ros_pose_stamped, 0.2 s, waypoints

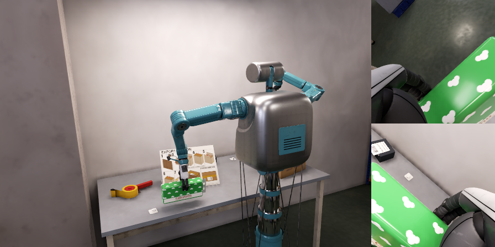R 388 -356 1332, -34 3 -94, 94 -6 -34, 54, tips 14 12 124, 21 80 125, 3 81 125. L 214 495 905, 34 -2 -94, 94 -6 34, 54, tips 15 -13 124, 21 -82 125, 4 -82 125. Base. Camera -1157 976 1607, 91 -35 -21, -36 -93 -5
right_pose: {position: {x: 0.3878, y: -0.3560, z: 1.3320}, orientation: {x: -0.720, y: -0.672, z: 0.117, w: 0.128}}
right_gripper: {position: 0.0535}
right_thumb: {thumb_x: 0.0138, thumb_y: 0.0123, thumb_z: 0.1241}
right_index: {index_x: 0.0212, index_y: 0.0805, index_z: 0.1251}
right_middle: {middle_x: 0.0030, middle_y: 0.0811, middle_z: 0.1248}
left_pose: {position: {x: 0.2145, y: 0.4950, z: 0.9053}, orientation: {x: 0.720, y: 0.672, z: 0.120, w: 0.125}}
left_gripper: {position: 0.0539}
left_thumb: {thumb_x: 0.0152, thumb_y: -0.0132, thumb_z: 0.1244}
left_index: {index_x: 0.0207, index_y: -0.0819, index_z: 0.1254}
left_middle: {middle_x: 0.0042, middle_y: -0.0823, middle_z: 0.1255}
base: {forward: 0.0000, left: 0.0000, turn_left: 0.000}

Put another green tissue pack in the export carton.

right_pose: {position: {x: 0.3879, y: -0.3560, z: 1.3329}, orientation: {x: -0.720, y: -0.672, z: 0.117, w: 0.128}}
right_gripper: {position: 0.0388}
right_thumb: {thumb_x: 0.0154, thumb_y: 0.0391, thumb_z: 0.1192}
right_index: {index_x: 0.0206, index_y: 0.0624, index_z: 0.1221}
right_middle: {middle_x: 0.0039, middle_y: 0.0693, middle_z: 0.1224}
left_pose: {position: {x: 0.2145, y: 0.4950, z: 0.9574}, orientation: {x: 0.719, y: 0.673, z: 0.120, w: 0.125}}
left_gripper: {position: 0.0389}
left_thumb: {thumb_x: 0.0173, thumb_y: -0.0398, thumb_z: 0.1194}
left_index: {index_x: 0.0202, index_y: -0.0634, index_z: 0.1227}
left_middle: {middle_x: 0.0047, middle_y: -0.0723, middle_z: 0.1235}
